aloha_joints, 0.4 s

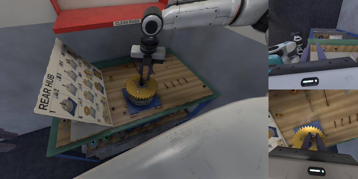R joints 112 48 -112 110 96 -81 -89, 452 -228 138, 9 -5 -99, -52 -85 0, 24. L joints 88 78 -80 123 98 -93 -38, 360 315 144, 1 -10 -99, 100 10 0, 27. Torso joints 338. Base. Head -24 52. Camera 139 -30 500, 57 -25 -79, -40 -92 0
[1.537, 1.355, -1.393, 2.149, 1.707, -1.615, -0.670, 0.21, 1.959, 0.834, -1.947, 1.923, 1.683, -1.407, -1.557, 0.19, 0.338, 0.000, 0.000, 0.000, -0.415, 0.904]

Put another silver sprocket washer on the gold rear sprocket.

[1.537, 1.354, -1.393, 2.149, 1.707, -1.615, -0.669, 0.21, 1.987, 0.858, -1.927, 1.905, 1.704, -1.449, -1.590, 0.19, 0.338, 0.000, 0.000, 0.000, -0.413, 0.904]
